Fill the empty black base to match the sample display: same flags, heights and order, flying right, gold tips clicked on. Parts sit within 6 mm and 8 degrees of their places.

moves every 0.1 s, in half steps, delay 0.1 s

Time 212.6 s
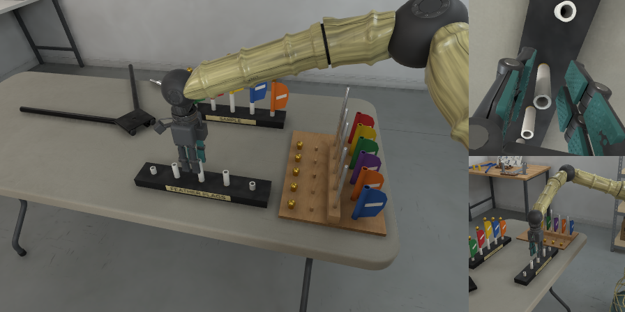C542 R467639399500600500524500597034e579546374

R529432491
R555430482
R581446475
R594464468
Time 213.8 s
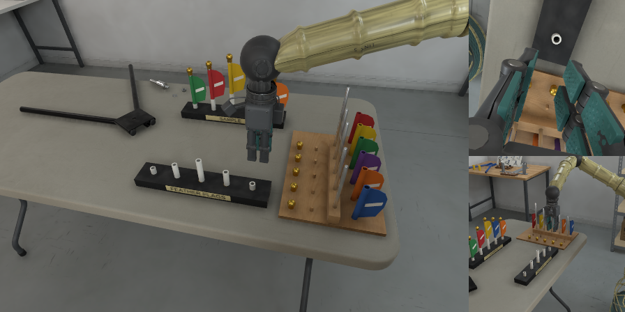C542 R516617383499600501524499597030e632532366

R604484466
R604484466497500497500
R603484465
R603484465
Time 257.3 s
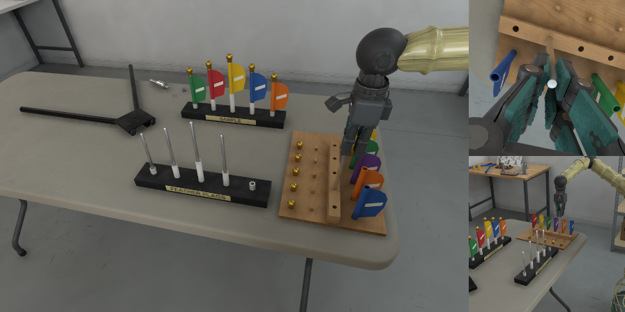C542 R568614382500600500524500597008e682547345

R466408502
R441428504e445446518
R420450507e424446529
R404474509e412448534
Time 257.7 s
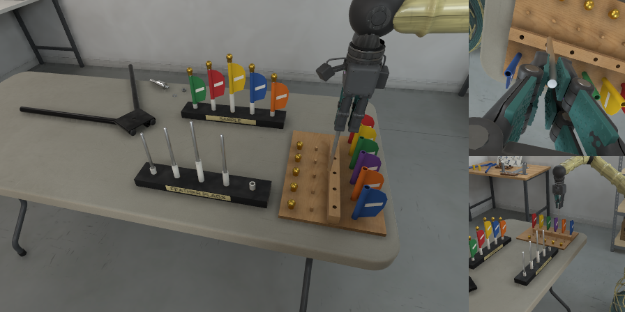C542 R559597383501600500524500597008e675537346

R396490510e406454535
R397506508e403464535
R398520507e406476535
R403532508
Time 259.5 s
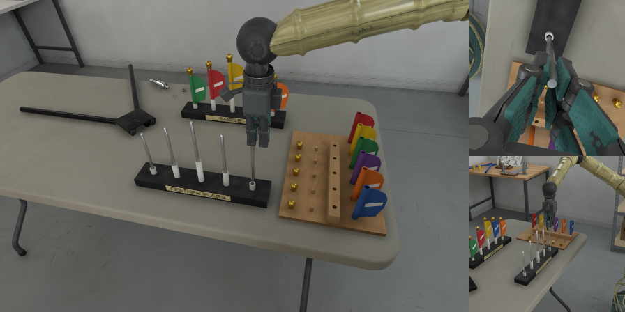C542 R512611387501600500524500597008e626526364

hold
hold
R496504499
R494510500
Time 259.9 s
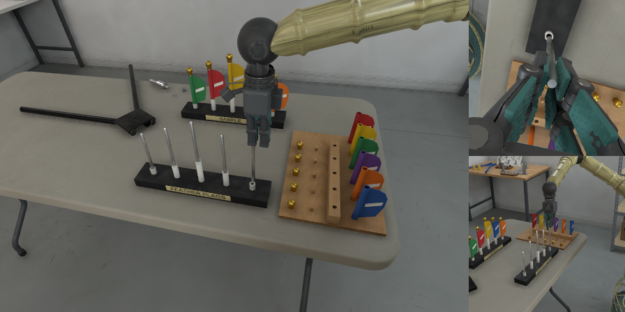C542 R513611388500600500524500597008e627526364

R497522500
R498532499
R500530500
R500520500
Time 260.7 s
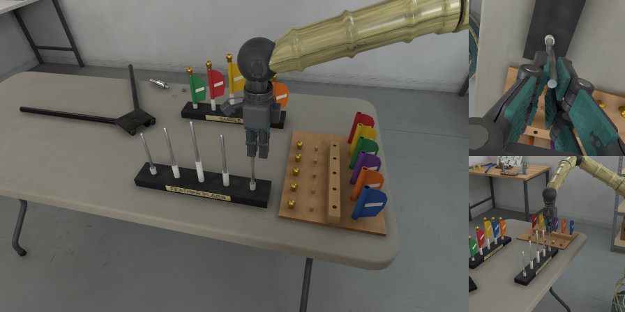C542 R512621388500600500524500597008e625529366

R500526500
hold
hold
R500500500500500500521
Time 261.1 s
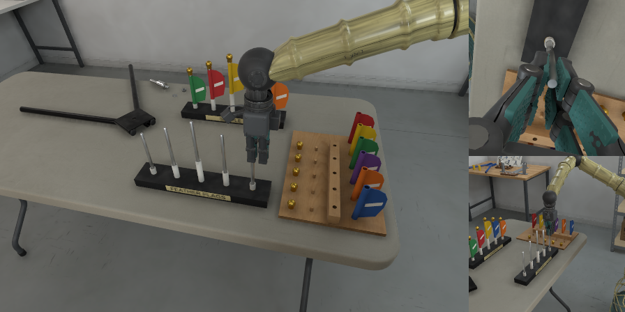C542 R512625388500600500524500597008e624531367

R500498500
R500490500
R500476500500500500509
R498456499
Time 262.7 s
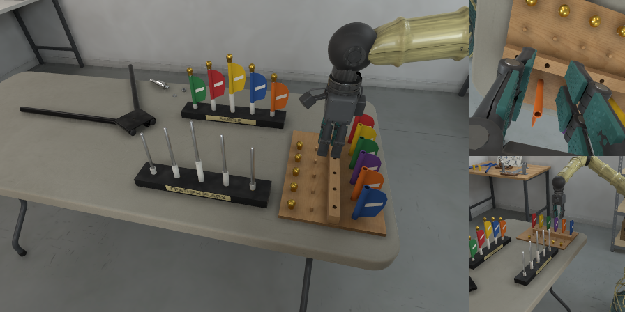C542 R557614382500600500524500597034e669538351

R593534488e582564460
R590534488e579568458
R583536487e571570458
R558534492
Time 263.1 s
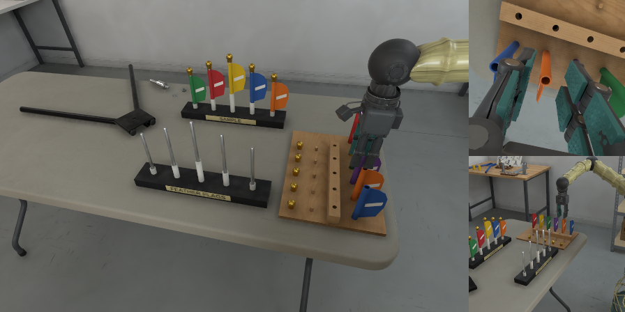C542 R576622379499600500524500597034e688552342

R530528497
R511516499
hold
R498500499
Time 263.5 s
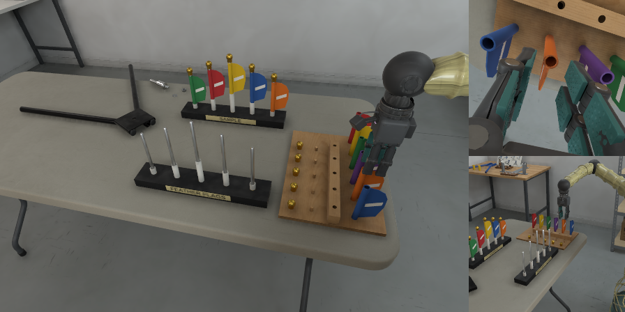C542 R582626379500600500524500597034e695560338

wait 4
R498498499
hold
hold
hold
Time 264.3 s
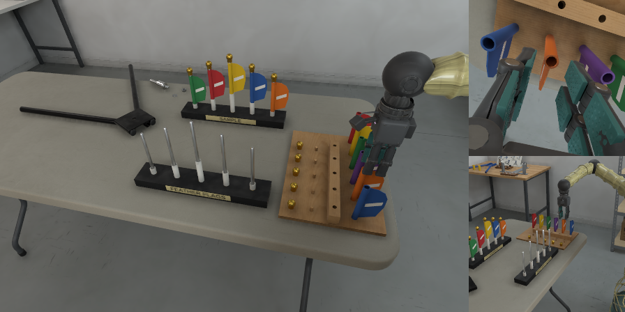C542 R582626378500600500524500597034e695560338

R498518499
R498536499
R500546500500498500500
R500544500
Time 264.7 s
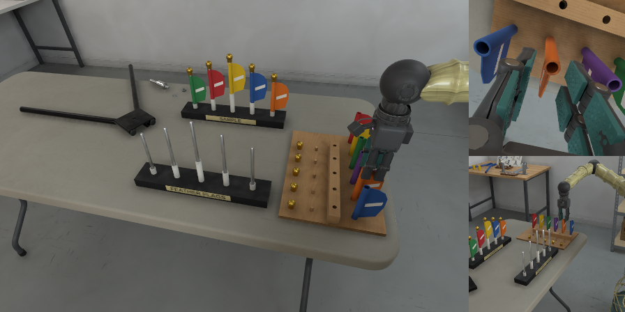C542 R582631378500600500524500597034e694561338

R500532500
R498516499
R498504499
hold
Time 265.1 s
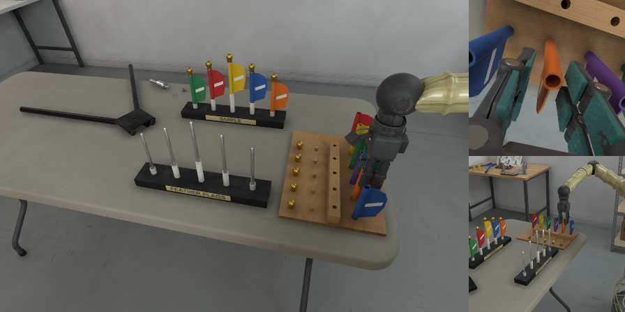C542 R582637378500600499523501597034e694562339

R500498500501500498466
hold
R498498499500500500500
hold
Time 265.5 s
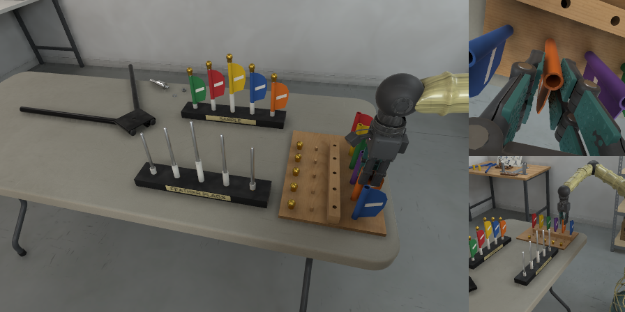C542 R582637378501600500523500597015e694562339

R500496500
R500480500
R498458499
R498430499
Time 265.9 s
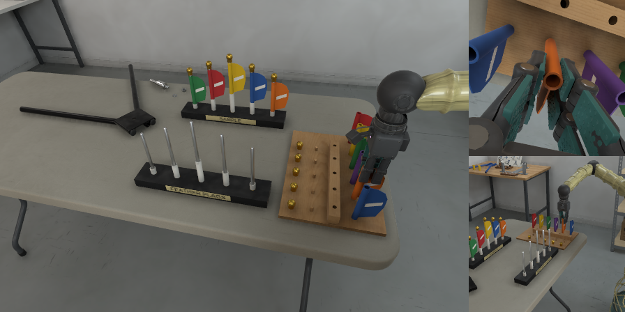C542 R582635379500600500523500597014e694562339

R497410500
R489398501
R477396502
R456402504e459438517
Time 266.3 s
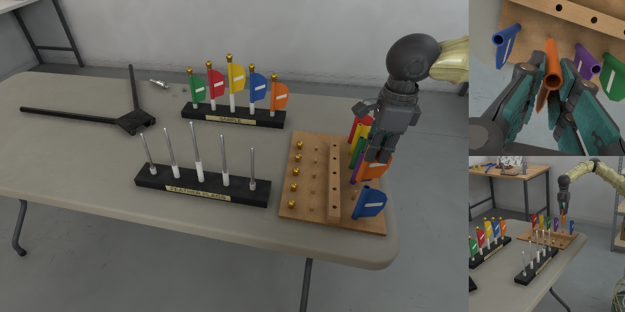C542 R581615379500600500523500597014e694557337

R437418506500500497500e438428528
R416438511
R402456512
R396466513500500500500
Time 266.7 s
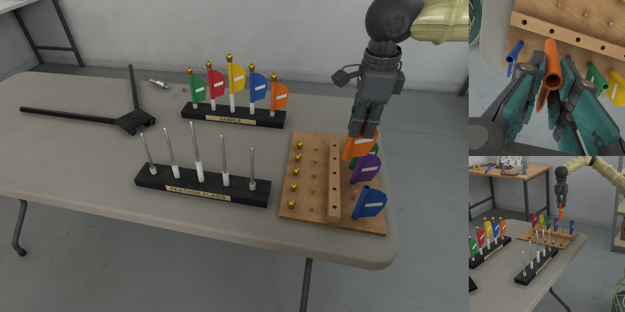C542 R566599381502600500523500597014e682542343

R396472513
R395474514
R395474514500502500500
R393474513
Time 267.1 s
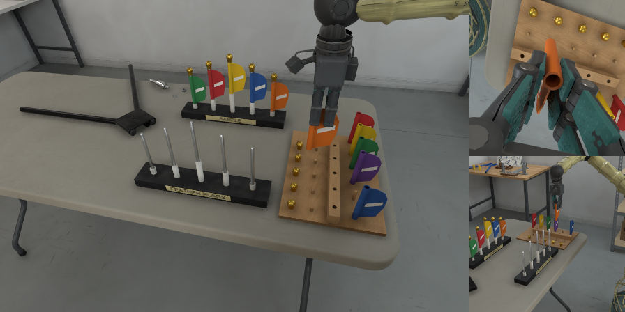C542 R544593384503600499523500597014e660527350

R393474513
R397476514
R400480514
R426496509
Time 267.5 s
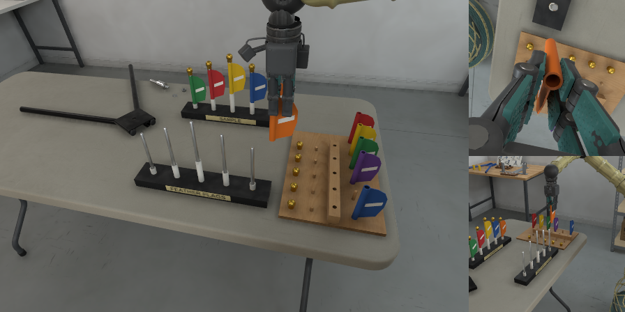C542 R522588387503600499524500597014e638518356

R455506506
R483508504
hold
R500500500
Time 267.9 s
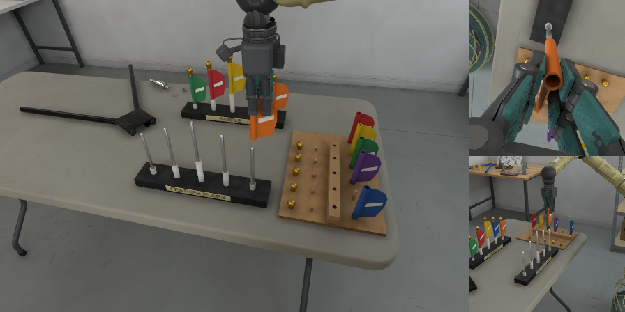C542 R513588388503600499524500597014e627517358

hold
R500500500
R497512497
R492524493
R493530496e495514512
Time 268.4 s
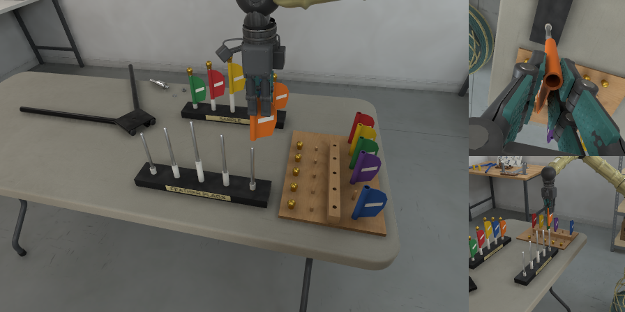C542 R513589388503600499524500597014e627517358

R497534497
R500548500
R500564500
R498584499
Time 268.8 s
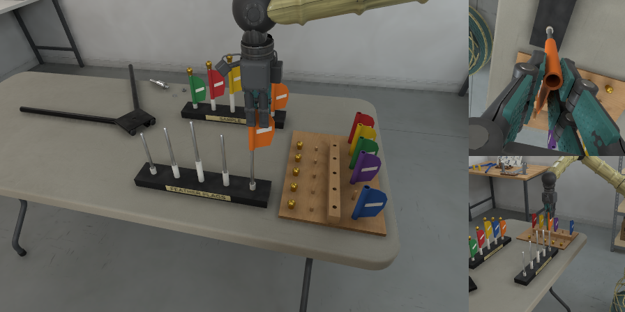C542 R512597388503600499524500597014e626520360

R501596498
R503598500
R500592500
R498572499
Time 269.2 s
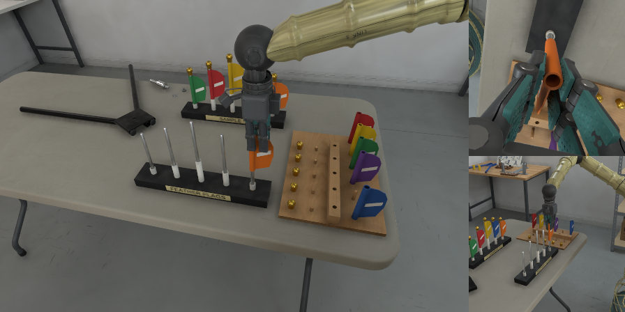C542 R512617387503600499524500597014e624527365

R498546499
R501520498
hold
R500500500
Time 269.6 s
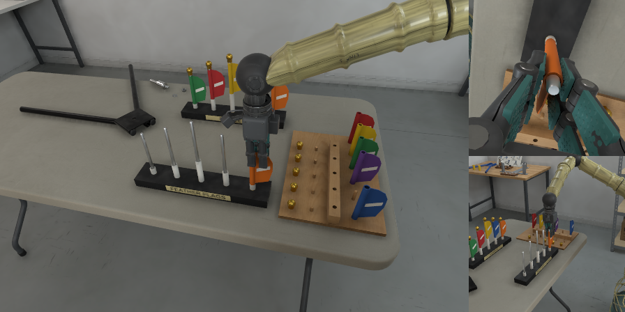C542 R512628387503600499524500597014e622531367

hold
hold
hold
R498500499500500500519
R498498499
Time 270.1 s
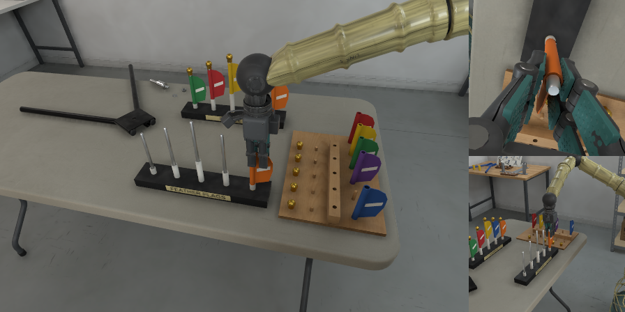C542 R512628387503600499524500597015e622531367

R500488500
R500476500
R500456500
R505442497
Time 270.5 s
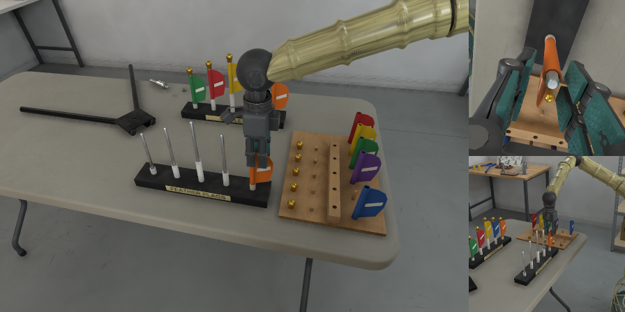C542 R512624387502600499524500597034e623530367

R539446483
R576460471
R600476465
R604486463
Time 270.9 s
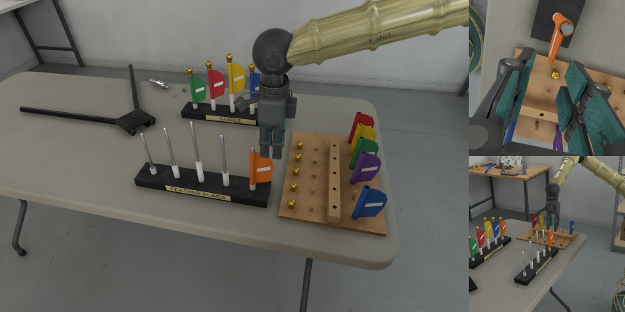C542 R523614383502600500524500597034e633526362

R604492460500500500500
R605494459e615534462
R606498460e615542460
R607506463498500499500
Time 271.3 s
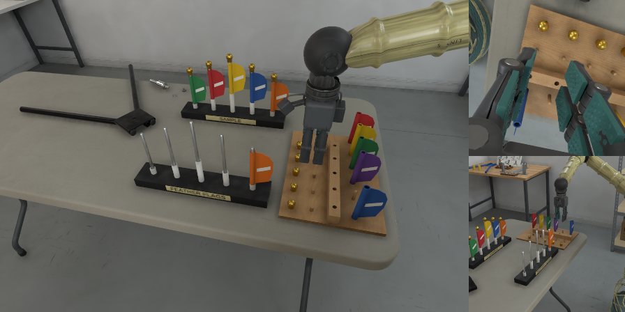C542 R546612375501600500524499597034e657530354

R604514463
R601522461498500499500
R594540465
R583554469
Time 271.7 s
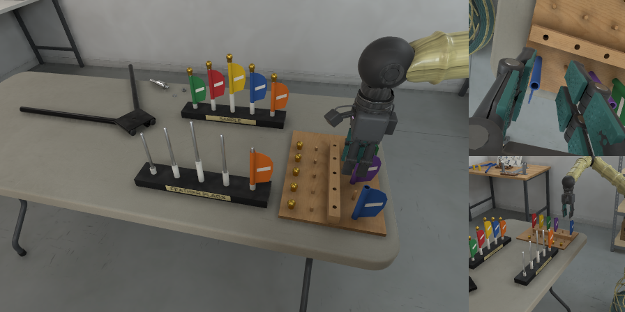C542 R567616367500600500524500597034e681543344

R557552478498500499500
R530542487
R512524495
hold
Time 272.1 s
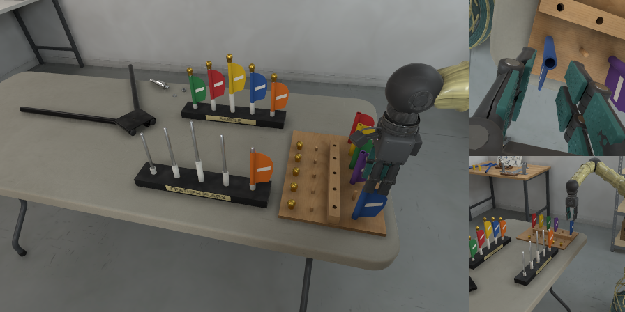C542 R578626363500600500524500597034e694557337

hold
hold
R498518499
R498536499500498500500
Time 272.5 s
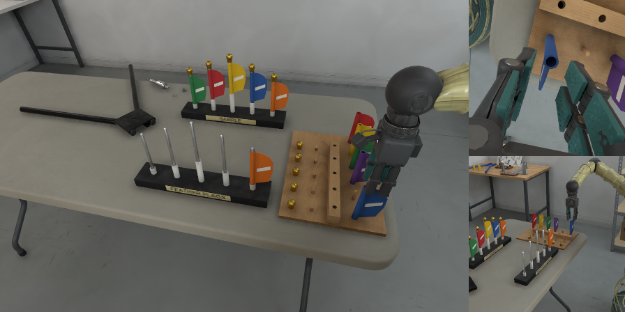C542 R578627363501600500524500597034e695557337

R500546500
R500544500
R500530497
R500514500
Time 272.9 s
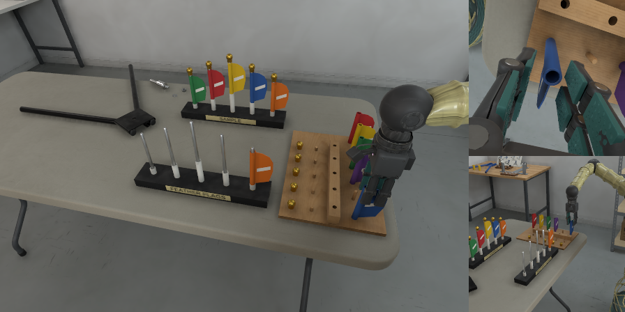C542 R578636363501600499523501597034e694559339

R500506500
hold
hold
R498498499500500500466
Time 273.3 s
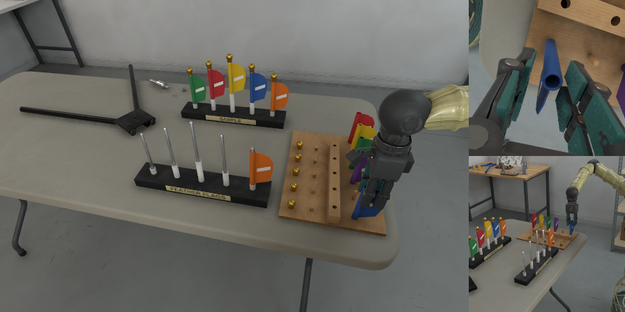C542 R578637363501600499523500597034e694560339

hold
hold
hold
R500496500
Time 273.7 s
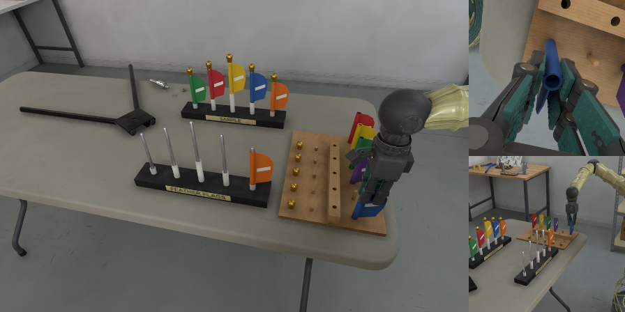C542 R578637363501600499523500597014e694560339

R498480499
R498458499
R498430499
R497410500e504482490
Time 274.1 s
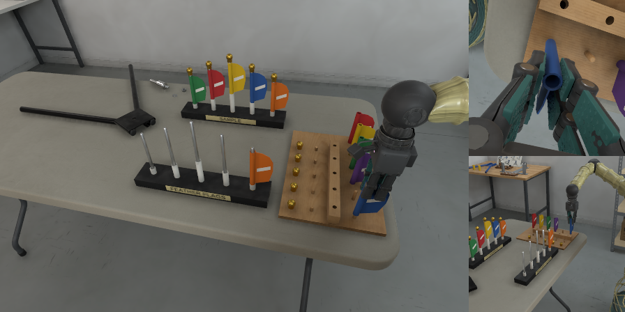C542 R578631363500600500523500597014e694559338

R493400502
R482398505
R461404511
R442416518
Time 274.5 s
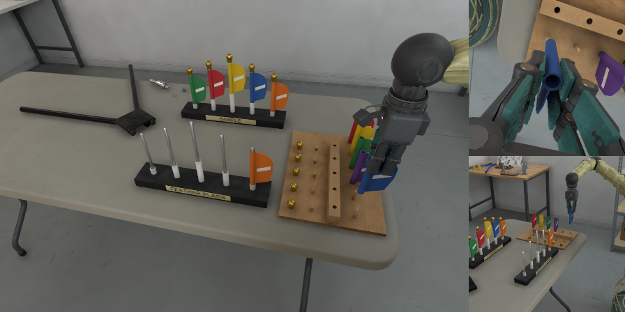C542 R576610364500600500523500597014e693552336

R422434525
R410452530501500498500
R404464533
R402470534
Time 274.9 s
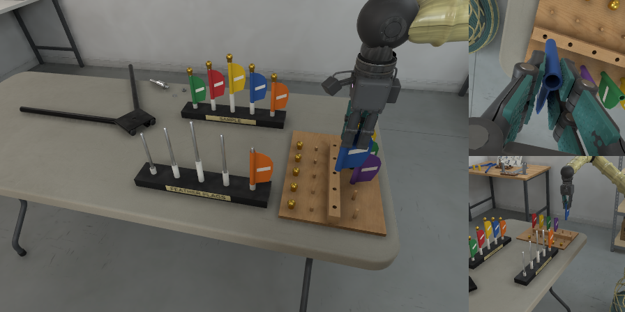C542 R559597370502600500523500597014e677534342

R402472534e405452536
R402472534500502500500e403460535
R402472534
R402472534
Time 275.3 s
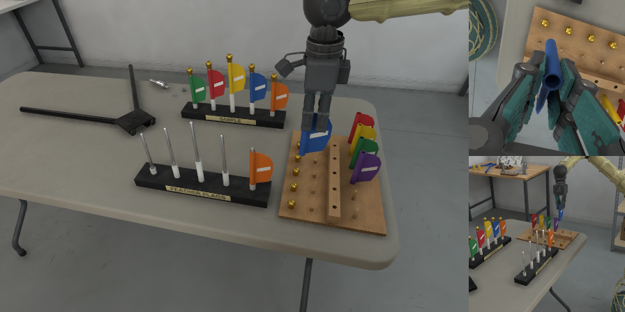C542 R539591377503600499524500597014e656522350

R402472534
R402472534
R403472535
R403472535
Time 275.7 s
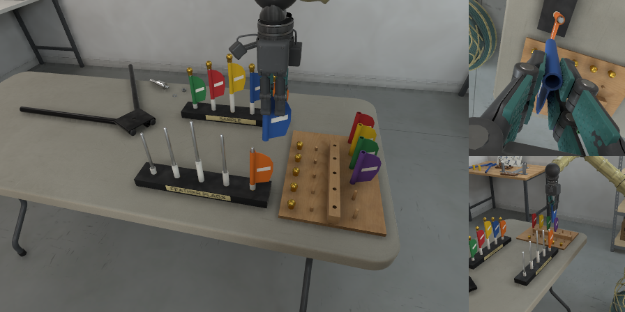C542 R518585385503600499524500597014e634515355

R402474534
R409480532
R434494524
R460506515
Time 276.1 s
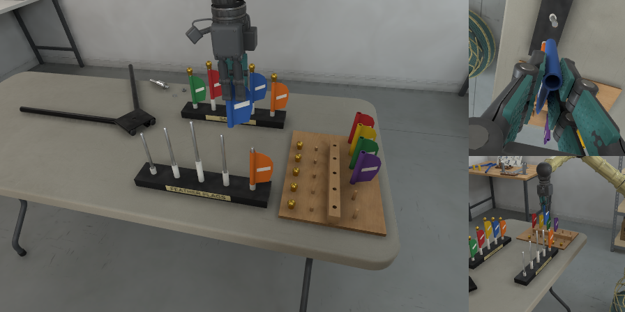C542 R498580391503600499524500597014e613513358

R485508508
R497502503500500500500
hold
hold
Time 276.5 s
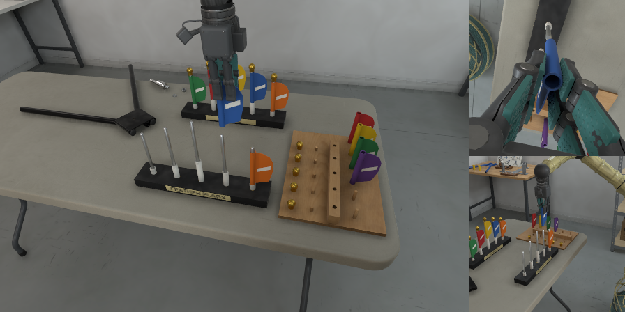C542 R494581393503600499524500597014e607513359

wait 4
R501502498
hold
R500500500
hold
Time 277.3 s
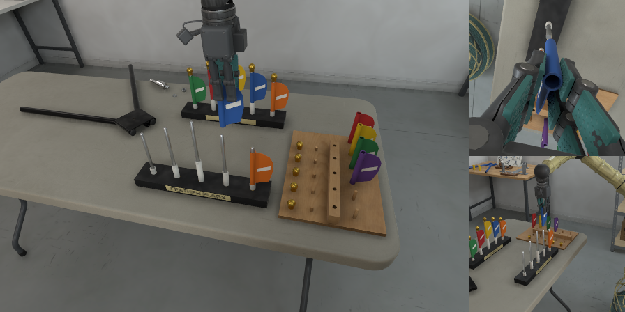C542 R495581393503600499524500597014e607513359

R497506497
R492518493
R491528495
R494532498
